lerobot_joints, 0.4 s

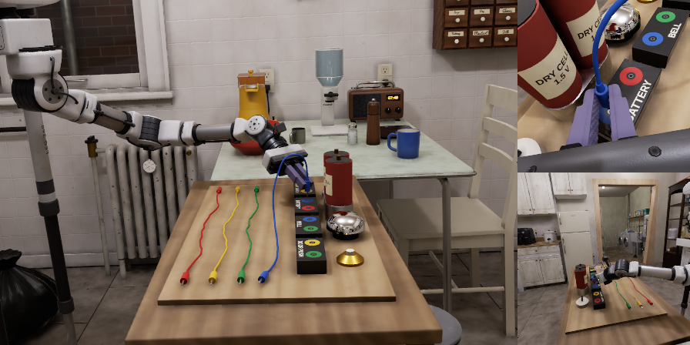R joints -65 62 81 85 84 46 -138, 896 67 87, 61 -61 -51, -71 -70 0, 13. Torso joints 627. Camera 1022 -1301 496, -17 95 -26, 99 16 -4
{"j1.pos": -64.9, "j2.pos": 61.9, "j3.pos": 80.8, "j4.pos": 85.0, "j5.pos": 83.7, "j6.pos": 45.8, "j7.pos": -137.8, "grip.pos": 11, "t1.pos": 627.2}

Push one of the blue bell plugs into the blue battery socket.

{"j1.pos": -64.7, "j2.pos": 60.2, "j3.pos": 81.5, "j4.pos": 83.6, "j5.pos": 83.7, "j6.pos": 45.0, "j7.pos": -135.5, "grip.pos": 0, "t1.pos": 627.2}
